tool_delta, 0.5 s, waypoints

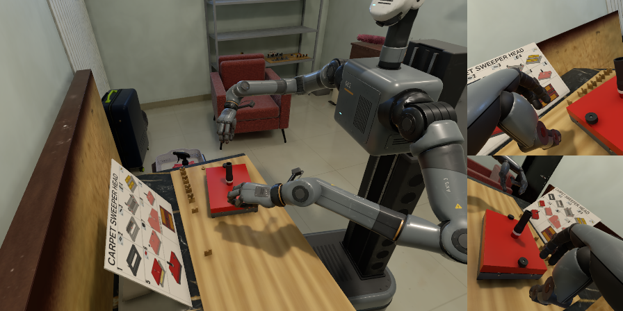R -41 598 1023, -6 94 -34, -39 -34 -86, 45, tips 17 16 123, 26 78 125, 6 77 124, -13 40 66. L 14 598 624, -36 86 36, 91 41 -7, 46, tips 17 -16 123, 26 -78 125, 6 -78 125, -13 -40 67. Base. Camera 748, -2 56 83, 100 3 0

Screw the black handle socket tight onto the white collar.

done
